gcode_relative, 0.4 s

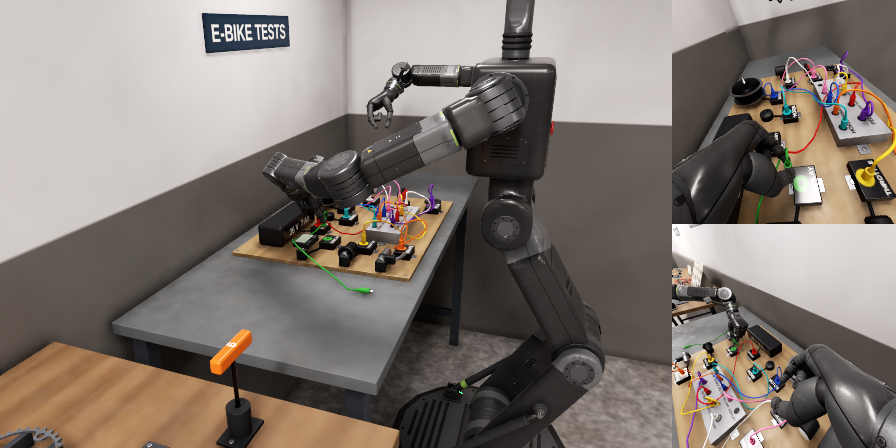R 429 -400 1113, -29 50 -82, 86 50 0, 12, tips 15 28 124, 15 66 125, 6 43 74, -10 40 66, -21 39 59. L 479 12 912, -40 -11 -91, -27 96 0, 1, tips 16 -35 124, 16 -57 125, 6 -45 63, -10 -43 56, -22 -42 51. Base. Camera -79 1299 1421, 35 -87 -35, -93 -37 -2

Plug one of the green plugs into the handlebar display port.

T2 G91 G1 X-11.4 Y10.0 Z-12.6 A-2.8 B2.2 C-0.1 S0.0
